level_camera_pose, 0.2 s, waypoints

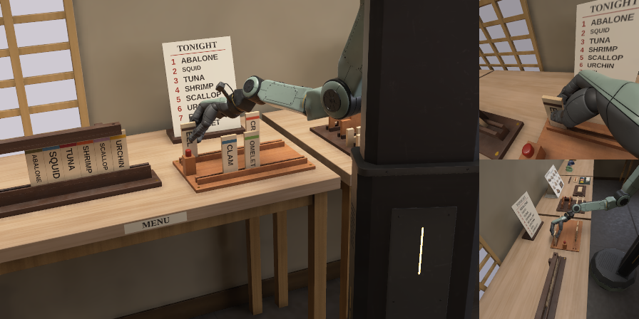R -175 666 1825, -65 73 -21, -36 -5 93, 5, tips 20 40 150, 27 65 151, 5 65 151, -16 64 146. Camera 757, -2 38 92, 100 4 0
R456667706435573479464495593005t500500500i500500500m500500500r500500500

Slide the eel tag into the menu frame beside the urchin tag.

R456667706436574479463495593000t502521492i499488494m501495497r500496500
